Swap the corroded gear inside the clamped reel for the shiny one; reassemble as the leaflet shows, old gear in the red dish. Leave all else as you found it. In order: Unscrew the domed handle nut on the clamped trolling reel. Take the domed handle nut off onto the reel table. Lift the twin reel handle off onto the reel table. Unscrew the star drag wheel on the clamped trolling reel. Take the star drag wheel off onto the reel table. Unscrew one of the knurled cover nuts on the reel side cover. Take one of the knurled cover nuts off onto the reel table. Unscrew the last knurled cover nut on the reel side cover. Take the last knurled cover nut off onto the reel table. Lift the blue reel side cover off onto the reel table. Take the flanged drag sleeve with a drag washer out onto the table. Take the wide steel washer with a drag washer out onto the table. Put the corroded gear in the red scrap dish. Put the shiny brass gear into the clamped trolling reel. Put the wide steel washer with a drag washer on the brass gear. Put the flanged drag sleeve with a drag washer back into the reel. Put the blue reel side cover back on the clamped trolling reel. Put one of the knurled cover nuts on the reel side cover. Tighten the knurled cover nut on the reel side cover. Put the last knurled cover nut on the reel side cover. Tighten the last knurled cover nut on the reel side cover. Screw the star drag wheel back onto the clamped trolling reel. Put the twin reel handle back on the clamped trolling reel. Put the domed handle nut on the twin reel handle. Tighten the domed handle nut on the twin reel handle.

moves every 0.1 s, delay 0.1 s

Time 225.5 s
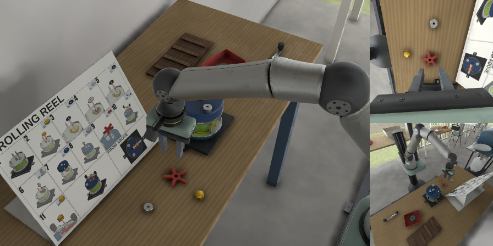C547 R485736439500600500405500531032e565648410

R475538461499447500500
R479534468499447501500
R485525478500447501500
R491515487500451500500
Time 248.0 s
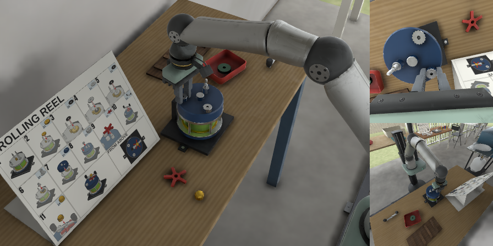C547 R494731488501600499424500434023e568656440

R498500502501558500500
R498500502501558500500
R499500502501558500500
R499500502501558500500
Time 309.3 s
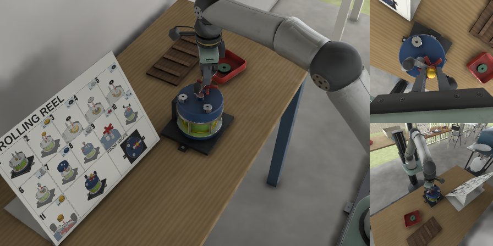C547 R509720496500600500506500600023e568650429

R500500500500551499500
R500500500500538499500
R500500500500523500500
hold
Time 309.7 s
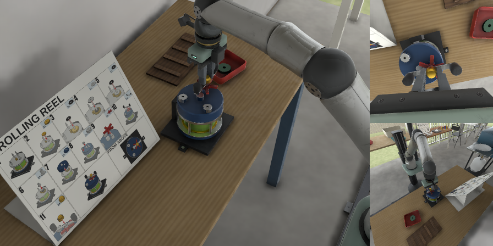C547 R509720496500600499567500574023e565652426

R500500500501502500500
hold
hold
R500500500500499500510
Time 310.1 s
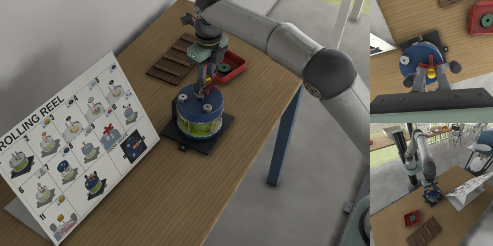C547 R509720496500600500570500571023e564652425

hold
hold
hold
R500500500500487500500
R500500500500463500500
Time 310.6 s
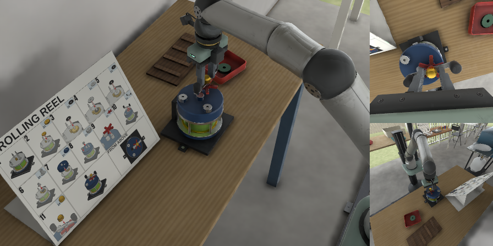C547 R509720496500600500570500572033e565652425

R500500500500448500500
R500500500500443500500
R500500500500442500500
R500500500500442500500
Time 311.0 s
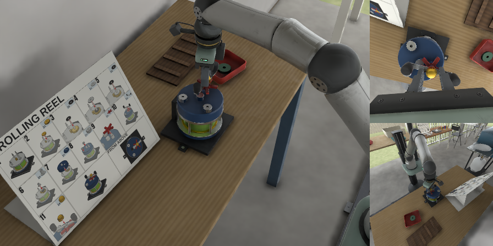C547 R509721496500600500506500600033e568651428

R500500500500442500500
R500500500500443500500
R500500500500443500500
R500500500499442500500
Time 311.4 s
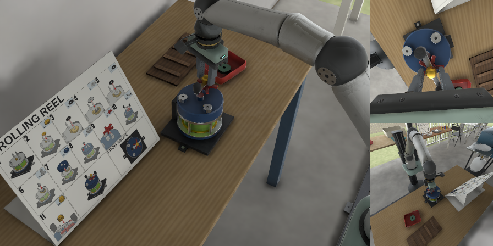C547 R509721496500600500426500568033e572649432

R500500500499442500500
R500500500500442500500
R500500500500442500500
R500500500500443500500
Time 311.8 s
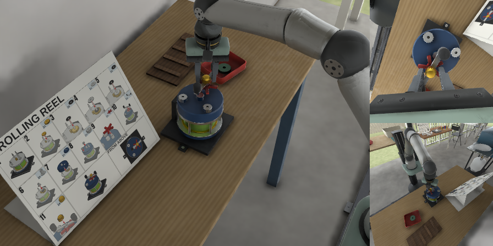C547 R509721496500600500401500485033e575648436

R500500500500443500500
R500499500500442500500
R500500500500442500500
R501500500500442500500
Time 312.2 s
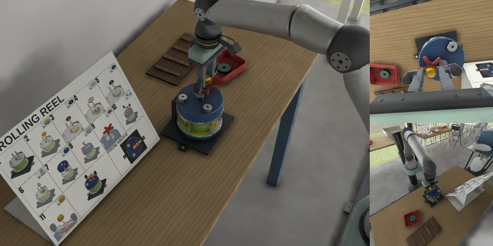C547 R509720496500600500450500413033e578648439

R500500500500442500500
R500500500500443500500
R500501500500443500500
R500500500500442500500
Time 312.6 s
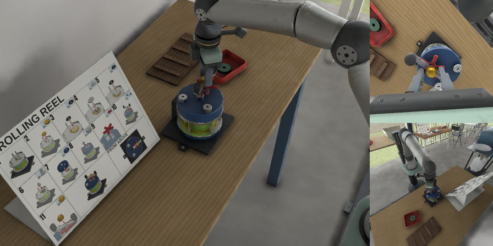C547 R509721496500600500536500407033e582648443

R500500500500442500500
R500500500500442500500
R500500500500442500500
R500500500500443500500
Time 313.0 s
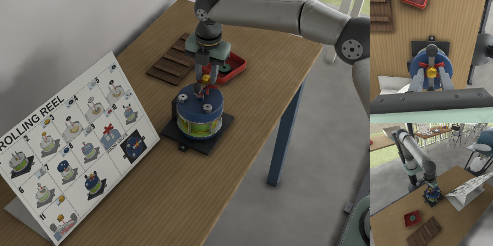C547 R509721496500600500595500470033e584649447

R500500500500443500500
R500500500500442500500
R500500500500449500500
R500500500500462500500
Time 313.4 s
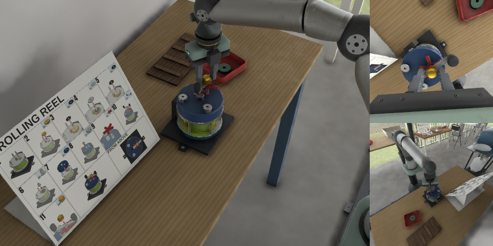C547 R509721496500600500583500555033e587650452

R500500500500477500500
R500500500
hold
R500501500500500500500
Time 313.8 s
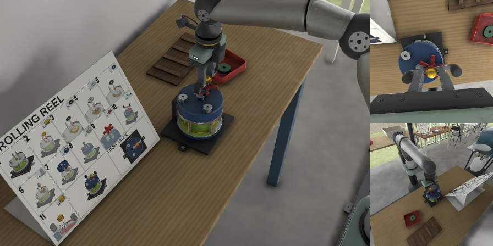C547 R510720496500600500556500583033e589651454

R500500500
hold
R500500500500500500467
hold
hold
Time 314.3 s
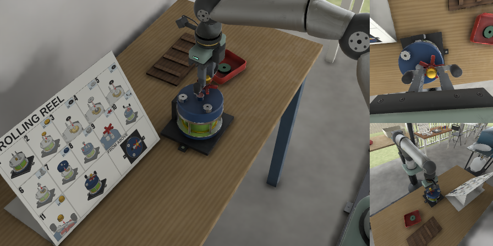C547 R510721496500600500556500583023e589651454

hold
R500500500499514500500
R500500500500537500500
R500500500500553500500
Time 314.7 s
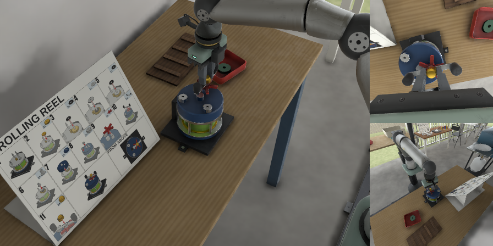C547 R510721496500600500569500572023e588651453

R500500500500557500500
R500500500500557500500
R499500500500558500500
R499500500500558500500
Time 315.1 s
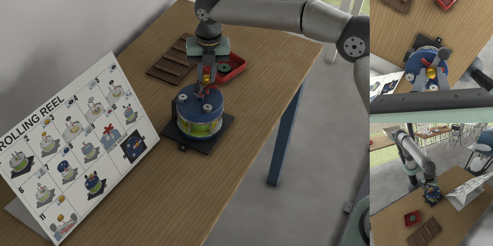C547 R510721496500600500600500493023e586649449

R499500500500558500500
R499500500500558500500
R499500500500558500500
R499500500500558499500
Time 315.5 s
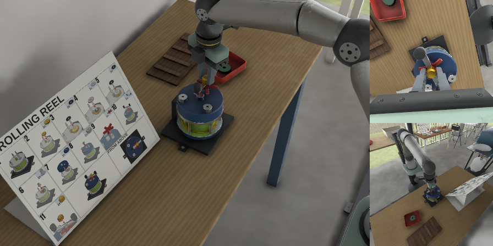C547 R510721496500600500557500418023e583648445

R499500500500558499500
R499500500500557500500
R499500500500557500500
R499500500500558500500
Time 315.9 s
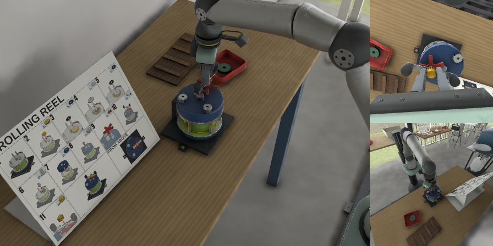C547 R510721496500600500472500404023e580648441

R499500500500558500500
R499500501500558500500
R499500501500558500500
R499500501501558500500
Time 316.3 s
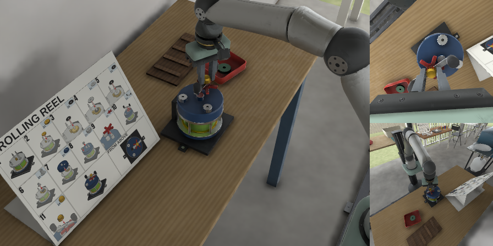C547 R510721496500600499407500462023e576648437

R499500501501558500500
R499500501500558500500
R499500501500558500500
R500500501500557499500
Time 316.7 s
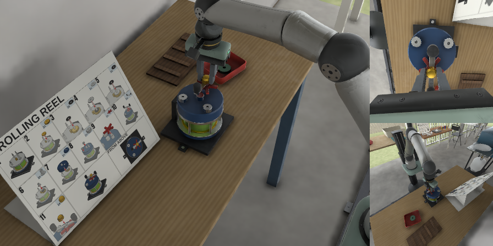C547 R510721496500600500413500549023e573649433

R500500501500557499500
R500500501500558499500
R500500500500558500500
R500500500500558500500
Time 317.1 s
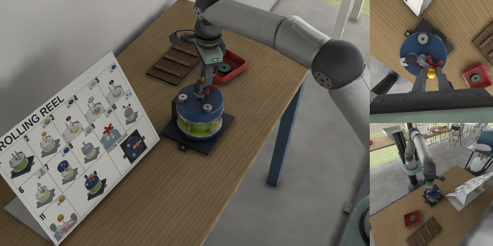C547 R509721496500600500483500599023e569650430

R500500500500558499500
R500500500500551499500
R500500500500538500500
R500500500501524500500
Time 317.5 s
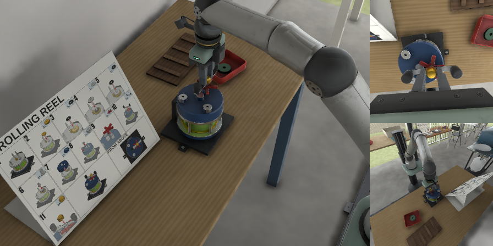C547 R509721496500600500558500581023e565652426

R500500500500511500500
hold
R500500500500501500500
hold
R500500500500501500510
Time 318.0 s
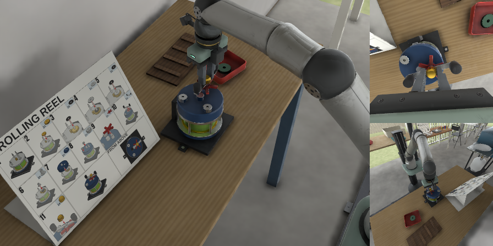C547 R509721496500600500570500572023e564652425

hold
hold
hold
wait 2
R500495500
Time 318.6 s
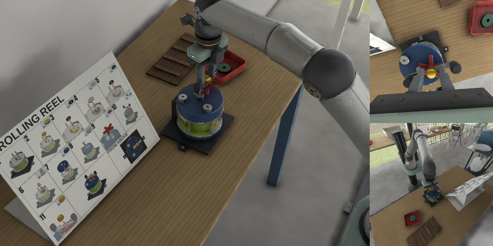C547 R509721496500600500570500571033e564652425

R500487499500498500500
R501477499500493500500
R502469499500485500500
R507464495500470500500
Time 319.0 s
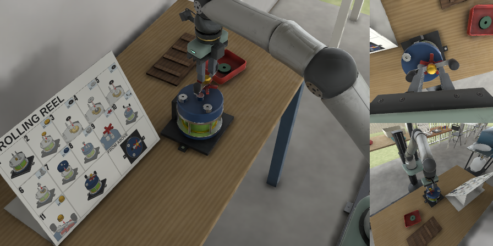C547 R510715496500600500567500575033e566651425

R514464489500457500500
R522465481500452500500
R528469476500451500540
R527478477499450500540
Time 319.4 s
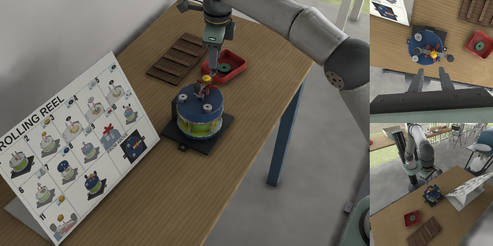C547 R516699491500600500514500599033e575643423

R523487481499450499535
R516495487500451499500
R510498492500454500500
R504500497499472500500
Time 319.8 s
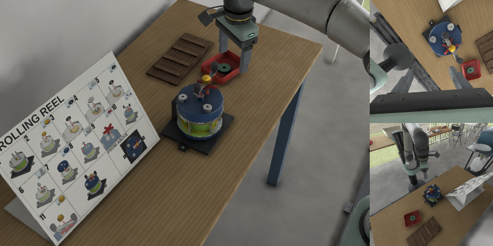C547 R526693483500600500441500581080e589635418

R501500499499491500500
R500500500500499500500
hold
hold
